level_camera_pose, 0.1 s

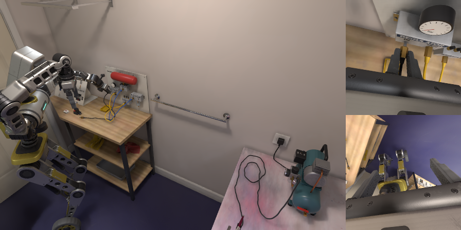R -508 527 897, 0 100 0, 28 0 -96, 110. L -574 846 1577, 27 83 48, 87 0 -49, 16. Base. Camera 1784, -1 57 82, 100 1 0
R373632474500600500528500404110 L356711644527583548587500451016 B500500500

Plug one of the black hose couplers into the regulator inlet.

L357711645527583548587500451000
